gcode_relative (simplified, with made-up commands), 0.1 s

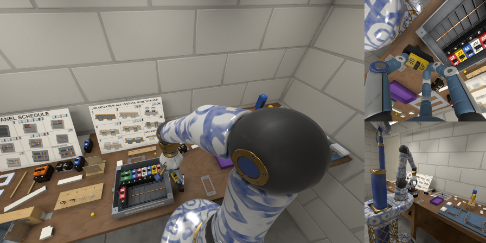R 332 93 1042, -1 -2 -100, 94 33 -2, 28, tips 0 -46 148, 6 8 146, -6 8 146. Base. Camera 21 130 1624, 72 -18 -67, -25 -97 0

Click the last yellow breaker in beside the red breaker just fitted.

G91 G1 X1.8 Y22.9 Z-0.9 A0.1 B0.0 C-2.8 S12.0
